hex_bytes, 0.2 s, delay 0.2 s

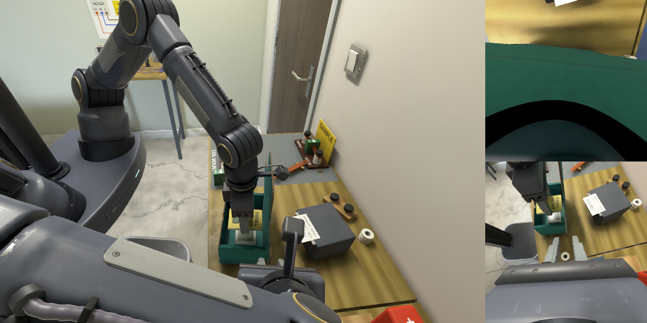R 57 400 187, 3 74 67, 100 1 -6, 24. L 13 472 343, 7 100 0, -4 0 -100, 59. Base. Camera 579, 1 64 77, 100 -1 0

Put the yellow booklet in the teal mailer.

800800800800800800C767F08038EA8008008007CD800800800
